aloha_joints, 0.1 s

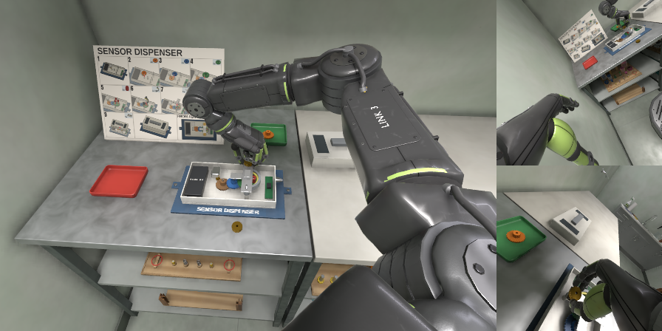R joints 99 39 -114 82 91 -108 166, 476 -331 876, 1 1 -100, -59 -81 -1, 21, tips 15 28 124, 24 64 125, 7 64 125, -10 41 66, -21 39 59. L joints -19 69 71 122 107 -106 -7, 268 415 1075, 0 0 -100, -85 53 0, 96, tips 15 12 123, 21 -106 124, 4 -106 125, -13 -107 122, -28 -104 102. Torso joints 369. Base. Head -36 45. Camera 87 -47 1340, 57 -41 -71, -59 -81 0
[-0.327, 1.209, 1.234, 2.123, 1.861, -1.857, -0.129, 1.00, 0.015, 0.012, 0.123, 0.021, -0.106, 0.124, 0.004, -0.106, 0.125, -0.013, -0.107, 0.122, -0.028, -0.104, 0.102, 1.723, 0.682, -1.997, 1.428, 1.591, -1.879, 2.900, 0.22, 0.015, 0.028, 0.124, 0.024, 0.064, 0.125, 0.007, 0.064, 0.125, -0.010, 0.041, 0.066, -0.021, 0.039, 0.059, 0.369, 0.000, 0.000, 0.000, -0.628, 0.788]

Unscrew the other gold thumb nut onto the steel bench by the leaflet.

[-0.327, 1.209, 1.234, 2.123, 1.862, -1.857, -0.128, 1.00, 0.015, 0.012, 0.123, 0.021, -0.106, 0.124, 0.004, -0.106, 0.125, -0.013, -0.107, 0.122, -0.028, -0.104, 0.102, 1.731, 0.694, -2.002, 1.469, 1.556, -1.864, 2.861, 0.05, 0.016, 0.038, 0.122, 0.024, 0.061, 0.125, 0.007, 0.062, 0.124, -0.010, 0.041, 0.064, -0.021, 0.039, 0.057, 0.369, 0.000, 0.000, 0.000, -0.625, 0.788]
